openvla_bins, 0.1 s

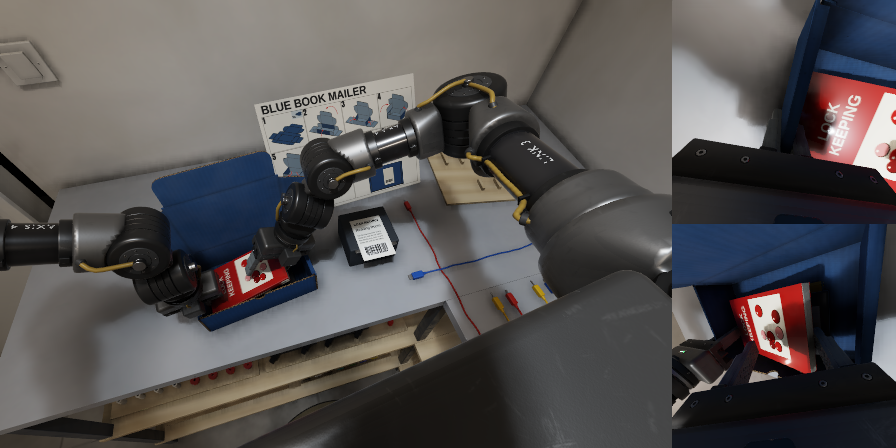R -147 93 670, -47 60 65, 79 -4 61, 76. L -291 174 678, -9 43 90, 92 -32 24, 9. Base. Camera 667, 0 -60 -80

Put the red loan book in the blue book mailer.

130 130 131 133 138 122 176 128 128 128 128 128 128 0 128 128 128
